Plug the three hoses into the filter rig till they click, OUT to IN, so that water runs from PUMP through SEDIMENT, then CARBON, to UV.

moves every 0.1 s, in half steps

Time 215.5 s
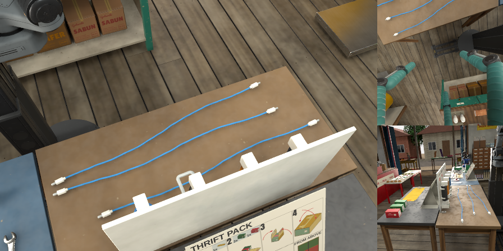C560 R454680499506600496434501425128e402610469

hold
B501500498
B504500493
B508500485
B512500477
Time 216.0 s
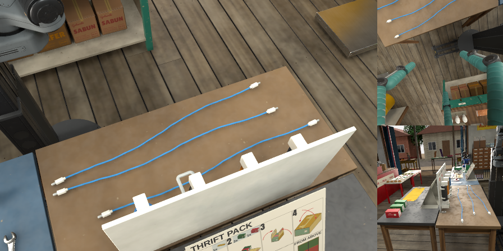C560 R457680496506600496431501427128e403610468

B516500470
B521501463
B525502456
B529503450
B533504444
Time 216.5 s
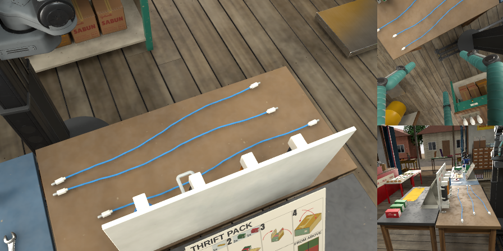C560 R472680482505600495421501439128e413610463

B537506439
B540509434
B543511429
B546514425
B548519422
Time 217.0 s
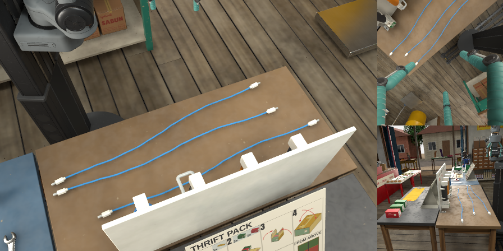C560 R493680460504600494408501462128e430610457

B549522420
B549525418
B548529416
B547533416
B545536416
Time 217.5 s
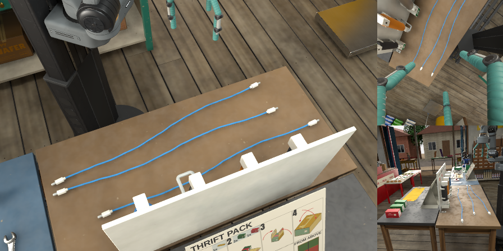C560 R508680436502600494400501493128e448610452

B541537418
B538538419
B533539422
B529540424
B526538427
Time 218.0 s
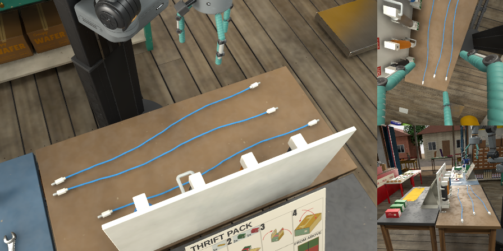C560 R513680419500600493403501523128e461610450

B522536432
B517534437
B514532442
B511529446
B509525453
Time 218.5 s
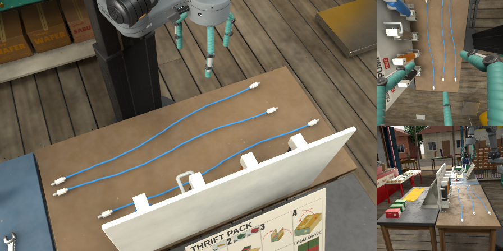C560 R510680410498600494410501544128e466610452

B507521460
B504517467
B503513474
B502509481
B501506488
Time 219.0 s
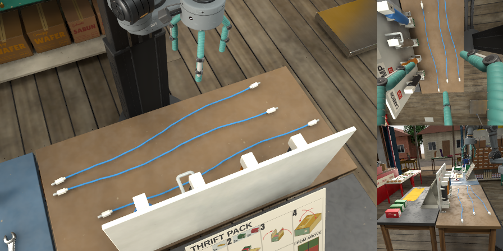C560 R506680407497600494415501553128e468610454

hold
hold
hold
hold
hold
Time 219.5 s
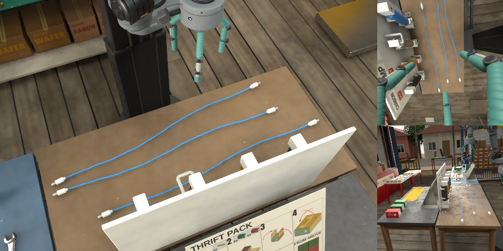C560 R506680407497600494415501553128e468610454

hold
hold
R501504496499502502500
R504512488497506500500
R505520479494510501500
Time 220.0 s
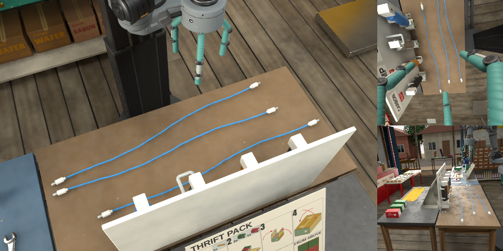C560 R507681405497600492417501556128e469610453

R507528473492514501500
R511534466490516500500
R516540463488518499500
R519548459487522498500
R522554457486524495500
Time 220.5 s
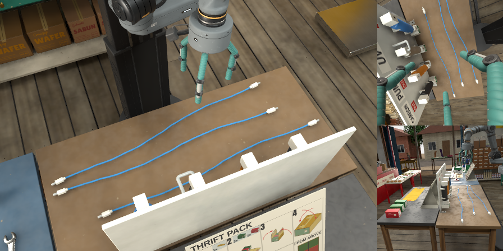C560 R510693395494598484428507569128e473611449

R528560456484526491500
R534564458484528489500
R540568464484530484500
R545570470487530481500
R549574478489530478500e534512482
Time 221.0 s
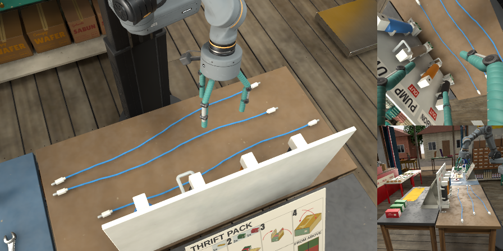C560 R520711386499596472452524584128e481614443

R554576486492530473500e537512482
R556576497495530469500
R555576509498532467500
R556572522505532465500
R554568530510532465500
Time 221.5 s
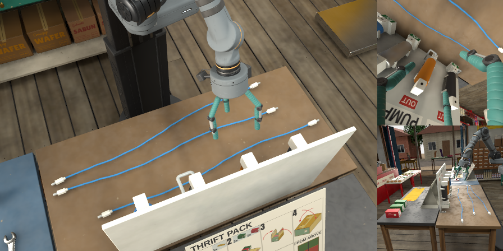C560 R535732387517594470488533594128e492619437

R553564539514530466500e535518481
R551558550518530464500e534518482
R546552554521530466500e531522483
R538546558522528469500e526522487
R533540564525526471500e529524486
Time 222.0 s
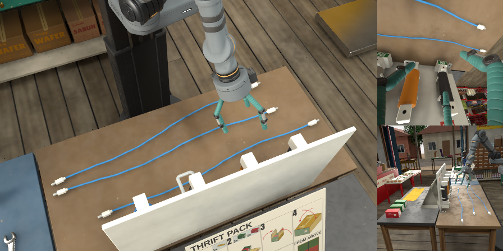C560 R547746400537590478523514596128e501625433

R529532559525524474500
R526526557526520477500
R521520551525518481500
R515514545523516484500
R513510538519512487500
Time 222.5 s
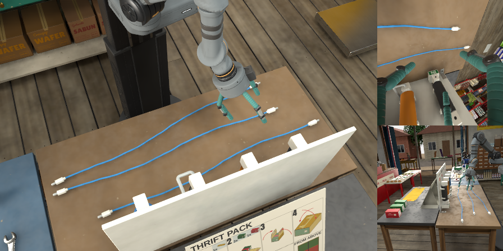C560 R553751414549586489542488590128e506630430

R508506530514510490500
R505504521509506494500
R503502509505502496500
R500500503
hold
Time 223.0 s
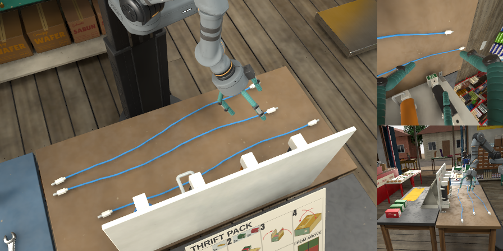C560 R554752417553585492545481587128e507631430

R500500500
hold
R503502500503500500460
R507508497504502498460
R512516496506504495460
R521526495513508492460
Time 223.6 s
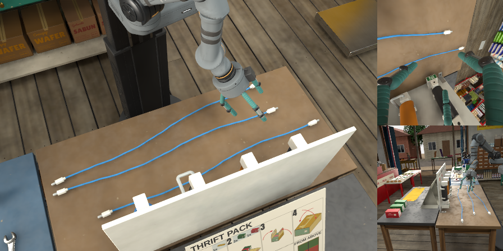C560 R556753417554584494545477586116e508633428

R528536495519510487460
R531546497524512483460
R529550501527514482460
R524550504529514483460
R519548511529512483500
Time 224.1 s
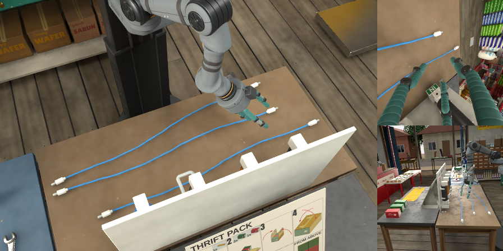C560 R564765417565576505550452572071e513651416

R514544515529510483500
R509542518530510485500
R504540522532510486500
R501538527532510486500
R495532531532508486500
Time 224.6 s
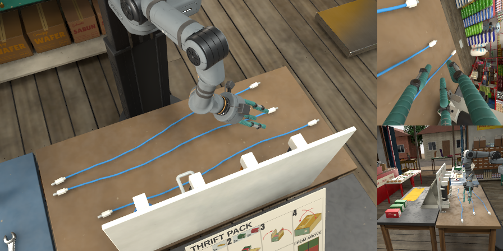C560 R566777422576563518548428550049e512672407

R492530536532508488500
R489528536532508488500
R488524538532506488500
R486518534528504491500
R488514528523504492500
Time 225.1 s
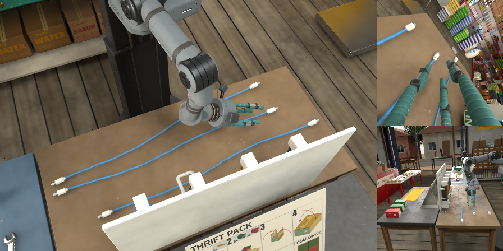C560 R564783432583547530542412523049e507690403

R491510520516502494500
R494506513509500497500
hold
hold
hold
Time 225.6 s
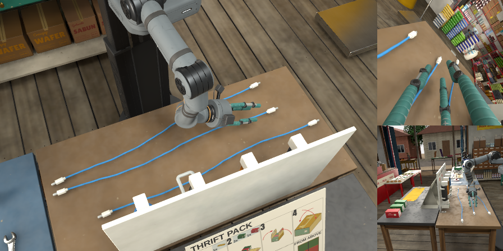C560 R562785435585542532539409515049e504696403

R502500501
hold
hold
R509502504500500500483
R521504508
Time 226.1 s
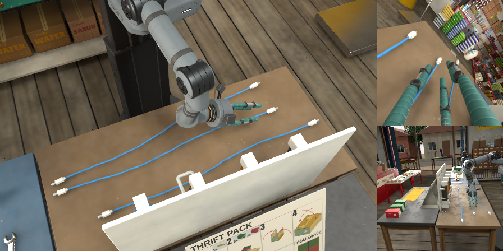C560 R564785436585542533539409515046e505696403

R539508515500498500500
R551512521500496500500
R554514523500496500500
R553514522500496500500
R542516517
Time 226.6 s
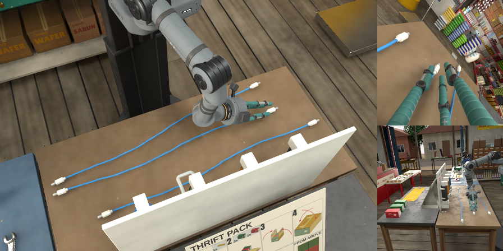C560 R577788441583542536538409516032e517699410

R529516511
R517518507
R512516504
R508512503
R506508502
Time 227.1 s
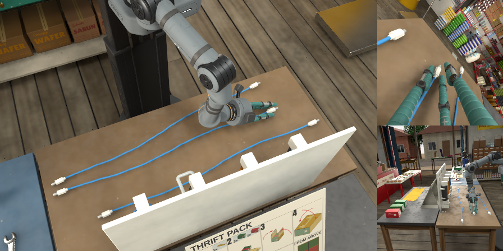C560 R581793443584542536539409516032e521703414

R502506501
R500506500500500500467
hold
hold
R500502500499500502500
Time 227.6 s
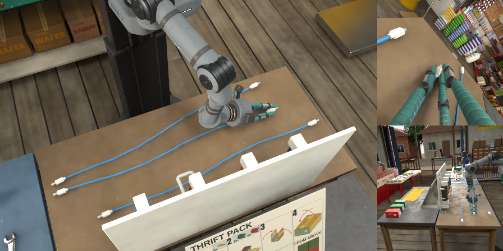C560 R581794443584542536538409516022e521704414

hold
hold
hold
hold
hold
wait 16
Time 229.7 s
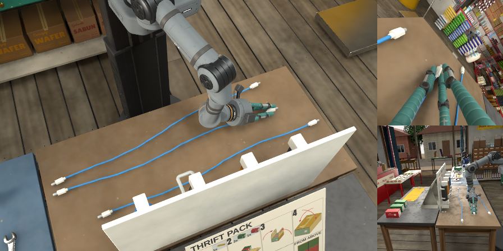C560 R581794443583542536539409517021e521704414

hold
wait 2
R501496498500504500500
R500488497500508500500
R501476496500514500500
R499468492501522498500
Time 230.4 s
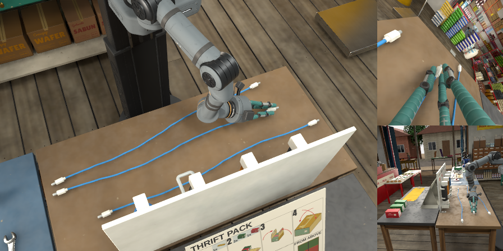C560 R581790442586543528541410513021e523701414

R498462486501530498500
R497460481501534498500
R494462477501536498500
R493466471500536497500
R491472467500536497500
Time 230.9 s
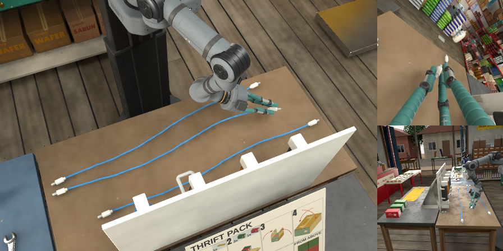C560 R579780436590543500543410500021e531696418

R489474463500536497500
R489478460500536497500
R488482458500536497500
R488488455500536497500
R487490452498538499500
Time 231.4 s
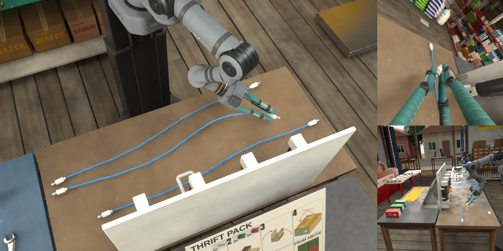C560 R576775424586543471540410486021e537697421

R487494452498538499500
R487496452500536497500
R487498449500536497500
R488500448500538500500
R489502449500538500500
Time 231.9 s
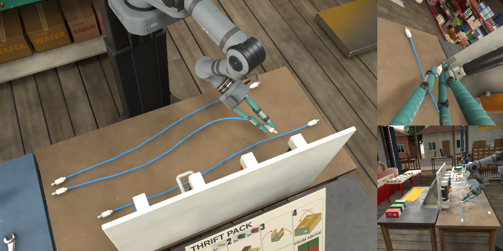C560 R572774411572543445534410474021e543697426

R490502452500538500500
R492504453498536499500
R494506452500536500500
R498506454500536500500
R500506458500536500500
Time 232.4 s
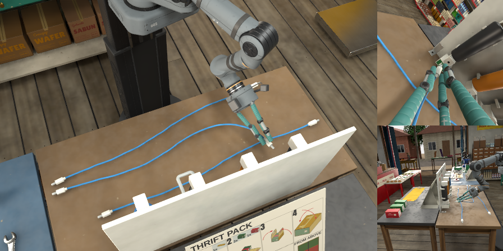C560 R570776398550542424523409465021e552693436

R502506465500534500500
R504506473502528501500
R504504483502520501500
R502504490502512501500
hold
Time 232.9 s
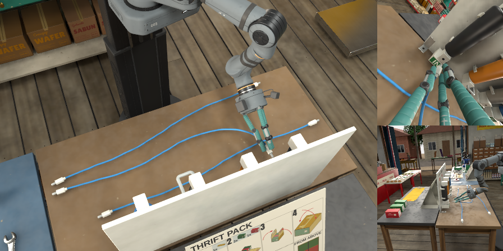C560 R571777393534542416516409461021e559690446

hold
hold
hold
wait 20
R505500493
R507498486
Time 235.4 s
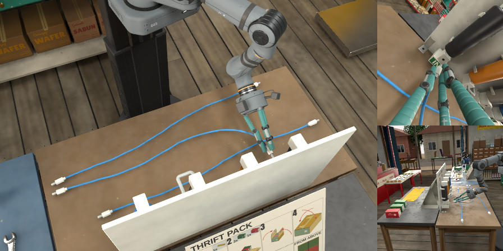C560 R571777392534542416516409461021e559690445

R512498476501502498500
R513498470
R514498473
R509500480
R506500485
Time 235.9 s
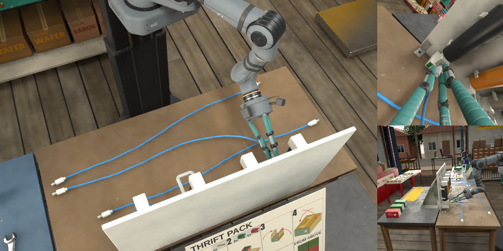C560 R574777385533542416515409461021e558688442

R505500486
R504500491
R503498492
hold
hold
hold
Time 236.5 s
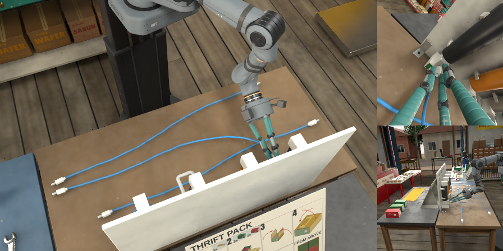C560 R575777384533543416515410460021e557687441

hold
R505498489
R507498483498498499500
R506498480
R507496483
R510494475494500498500
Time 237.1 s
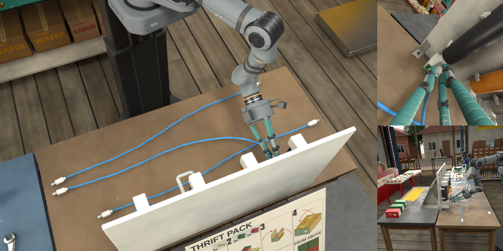C560 R575777383534544417516410460021e556687440

R512492469
R514490466
R515490464493502495500
hold
hold
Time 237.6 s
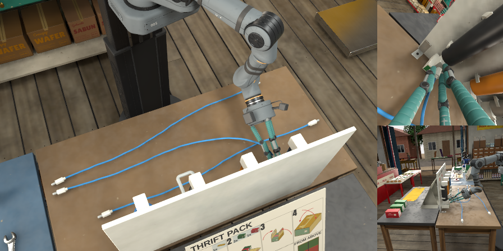C560 R576777381534543416516410460021e556687439

R507492483495500497500
R503494492497500498500
R500496500498500499500
R498496503
R497496505
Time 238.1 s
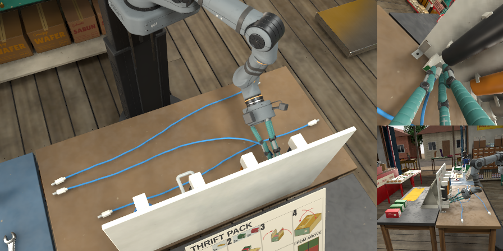C560 R576777381534543416516410460021e556687439

hold
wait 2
R496496509
R494496513
R490496522
R487496530
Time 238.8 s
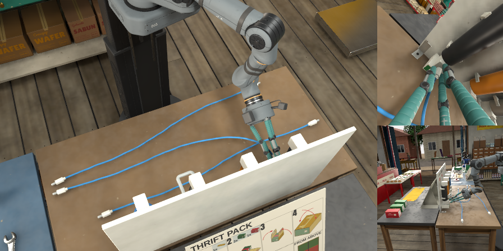C560 R576777382534542416516409461021e556688440

R480496542
R475496553
R480496540
R483504527
R487504518
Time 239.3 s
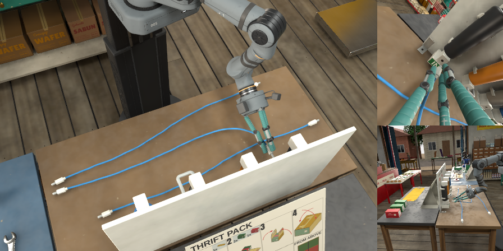C560 R571777391534543416516410461021e559689444

R491500516
R495498511
hold
hold
hold
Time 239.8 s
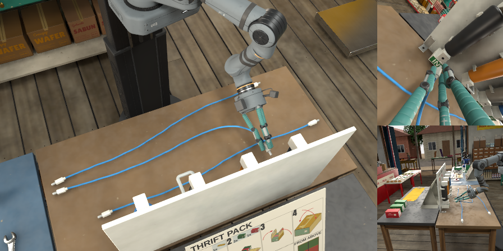C560 R570777393534542416516409461021e559690445

hold
hold
hold
hold
hold
